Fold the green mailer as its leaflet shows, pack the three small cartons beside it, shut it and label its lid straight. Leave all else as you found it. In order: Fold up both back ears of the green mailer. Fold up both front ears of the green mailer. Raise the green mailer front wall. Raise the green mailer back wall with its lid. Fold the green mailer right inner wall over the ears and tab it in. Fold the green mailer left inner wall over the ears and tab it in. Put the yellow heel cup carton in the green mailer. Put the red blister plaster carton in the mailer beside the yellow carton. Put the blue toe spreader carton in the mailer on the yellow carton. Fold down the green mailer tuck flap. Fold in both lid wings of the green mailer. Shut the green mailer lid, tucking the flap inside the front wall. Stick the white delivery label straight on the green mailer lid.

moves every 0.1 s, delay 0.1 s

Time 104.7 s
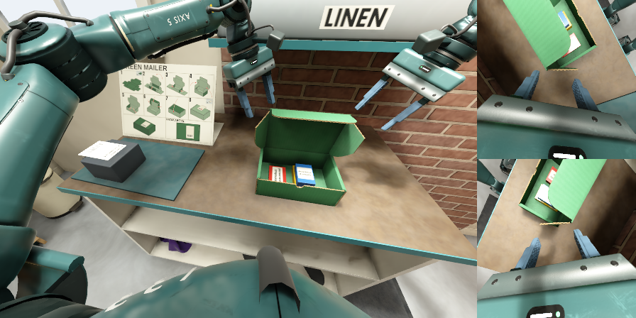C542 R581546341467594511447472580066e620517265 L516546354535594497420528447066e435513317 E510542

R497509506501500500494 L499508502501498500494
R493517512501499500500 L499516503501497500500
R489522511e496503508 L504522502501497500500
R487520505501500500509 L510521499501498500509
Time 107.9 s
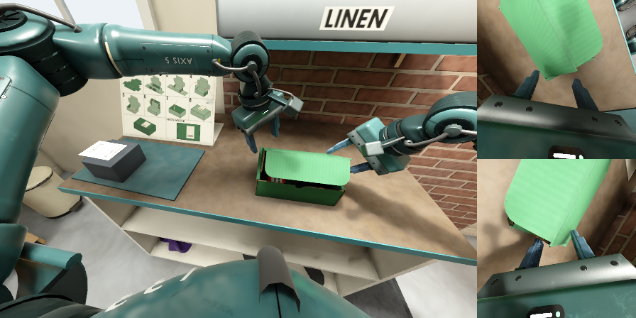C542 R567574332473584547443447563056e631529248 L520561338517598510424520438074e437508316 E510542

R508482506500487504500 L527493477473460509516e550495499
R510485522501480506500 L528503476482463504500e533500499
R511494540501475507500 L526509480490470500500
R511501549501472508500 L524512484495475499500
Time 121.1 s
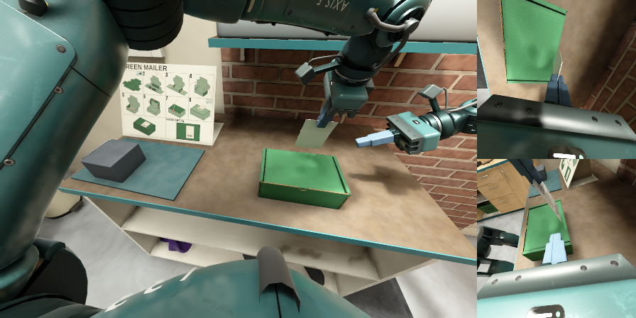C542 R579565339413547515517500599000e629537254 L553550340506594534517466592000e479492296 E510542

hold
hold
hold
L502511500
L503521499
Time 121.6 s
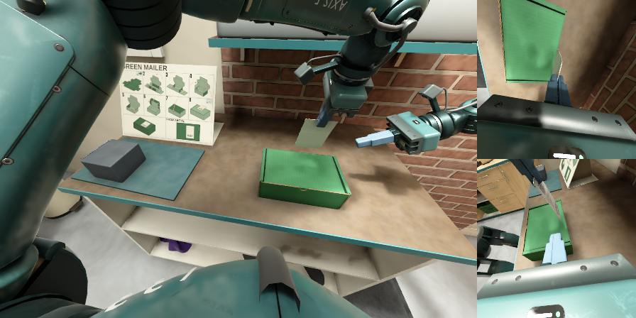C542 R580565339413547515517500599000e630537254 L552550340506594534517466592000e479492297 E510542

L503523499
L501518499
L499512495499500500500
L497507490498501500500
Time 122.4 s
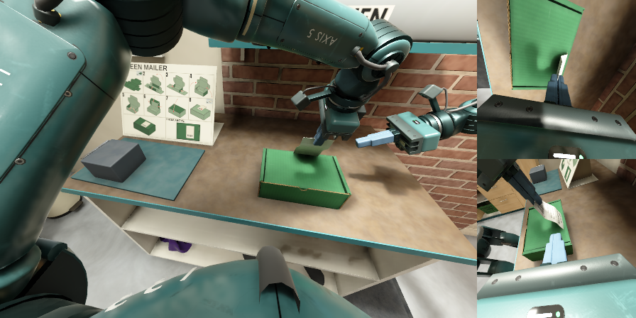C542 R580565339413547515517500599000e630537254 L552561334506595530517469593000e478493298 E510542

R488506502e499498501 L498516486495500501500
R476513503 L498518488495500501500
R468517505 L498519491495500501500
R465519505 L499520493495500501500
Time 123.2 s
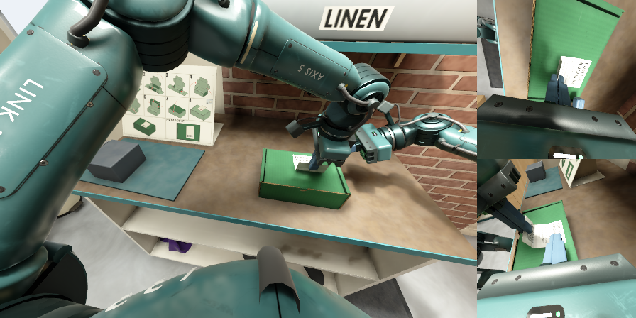C542 R559576341413547516518500598000e627541261 L551576326504598518518481597000e479499302 E510542

R485515503e496503507 L500502500
R492514501e497500506
R498509501e499502501 L500500500
R500507500499500499500
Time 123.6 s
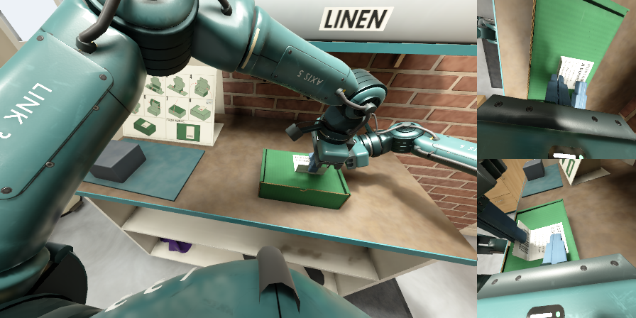C542 R553581343413546516518499598000e625542263 L551577327504598518518481597000e479499302 E510542

hold
hold
R501505499 L500499500500500500514
R501504499 L500499500500500500522
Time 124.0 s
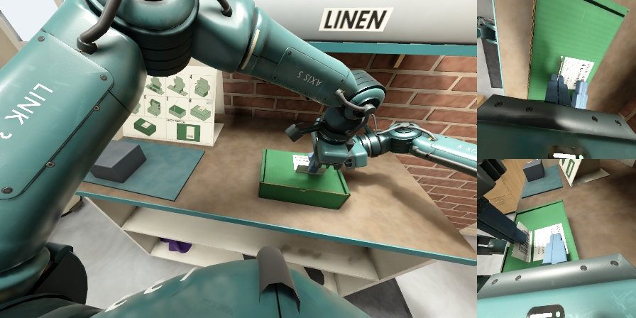C542 R553581343412546516518500598000e625542263 L551577327504598519518481597000e479499302 E510542

L500498498
L499495495500500500517
L496488486
L491483480500502501514
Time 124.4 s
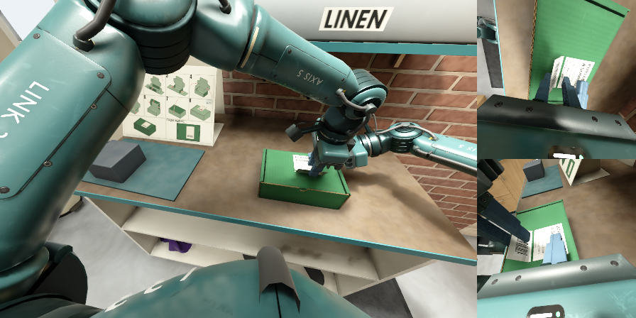C542 R553581342413546516518500598000e625542263 L551576325505598519518481596026e478497301 E510542

L477479484500507501500
L462478491499511500520
R500504497 L453479497499514500500
R499504494 L452480498499516500521
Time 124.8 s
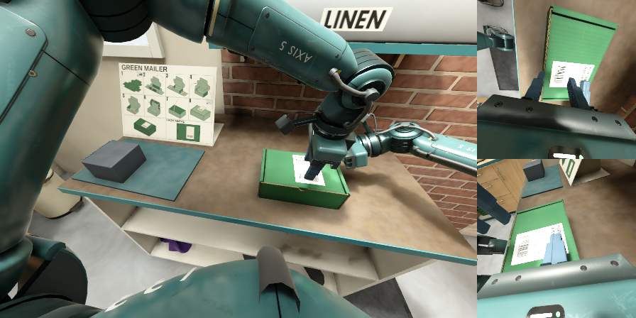C542 R553581342413546516518500598000e626542263 L539567319507598518528481594053e462488301 E510542

R499504489 L451480499500516500500
R498505485 L451481500500515500517
R498505482 L456482500500514501500
R498505481 L465486499499512501500
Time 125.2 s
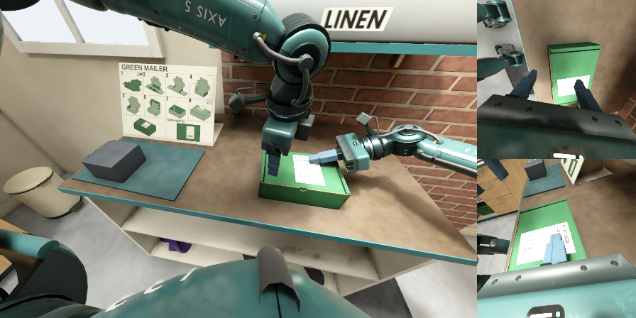C542 R552581338413546516518500598000e628542259 L519559318511598517549480585080e439485300 E510542

R497504480 L480492500
R497504480
R498504480
R498504481
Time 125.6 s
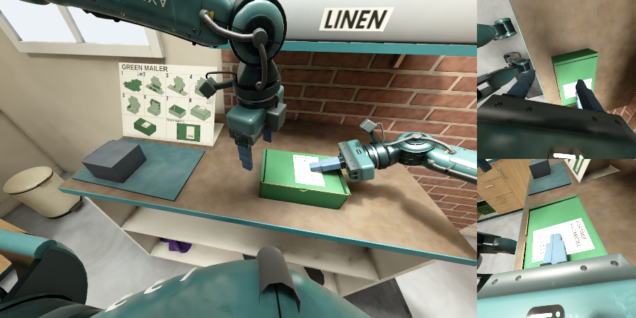C542 R551581330413546516518500598000e630542252 L512556318512598515555481581080e433486300 E510542

R497504482
R498504485
R499504488
R501501491499500499510
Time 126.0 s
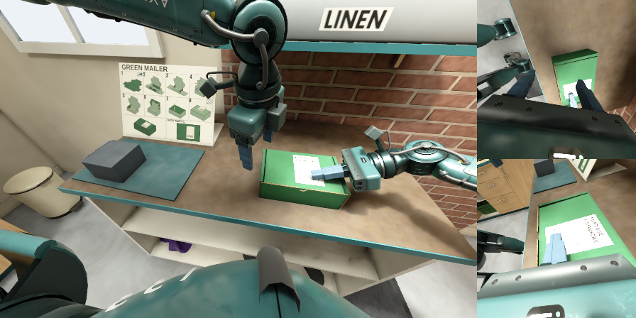C542 R549582323413546516518500598000e632542248 L512556318511598515555481581080e433486300 E510542

R506491493499500499506 L500500500
R514479496500500499515
R525474497e504490486 Le500500499
R532477497500499500528e504492483
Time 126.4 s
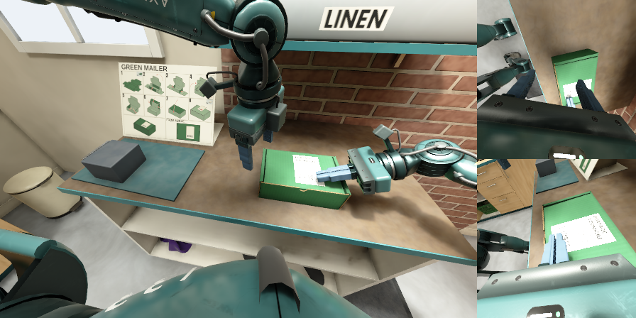C542 R552578321413547516518500598004e633540244 L512556318511598515555481581080e433485300 E510542

R535479498e503495485
R535480498500500501525e502496487
R535481497
R535482497500500500520
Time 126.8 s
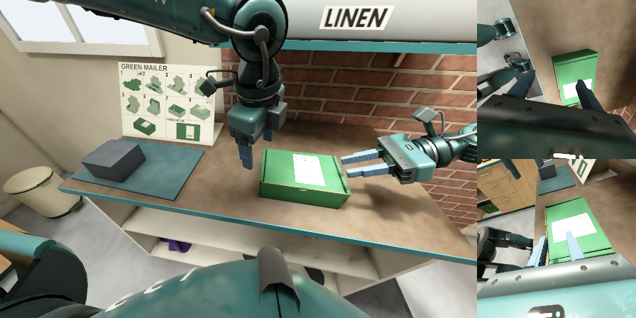C542 R566568320413547516518500598040e634537238 L512555318511598515555481581080e433485299 E510542

R533483498
R528485498
R517491498
R506497499
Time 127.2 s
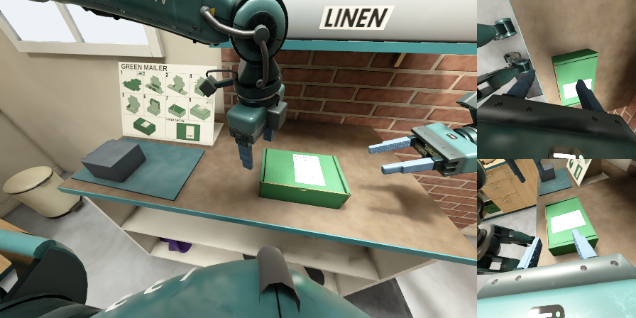C542 R580561319413547516518500598060e635536234 L512555318511598515555481581080e433485299 E510542

hold
R500500501
hold
hold
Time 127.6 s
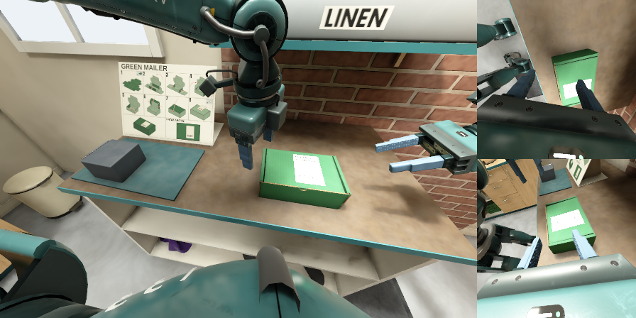C542 R581560319413547516518500598060e635536234 L512555318511598515555481581080e433485299 E510542

hold
hold
hold
hold
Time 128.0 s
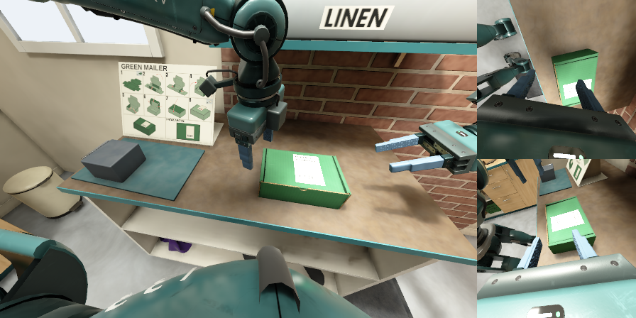C542 R581560319413547516518500598060e635536234 L512555318511598515555481581080e433485299 E510542

hold
hold
hold
hold
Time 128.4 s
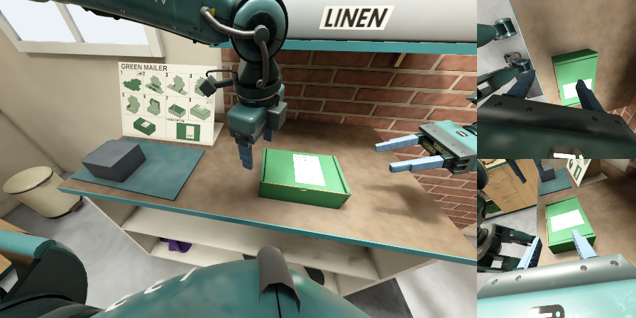C542 R581560319413547516518500598060e635536234 L512555318511598515555481581080e433485299 E510542

done
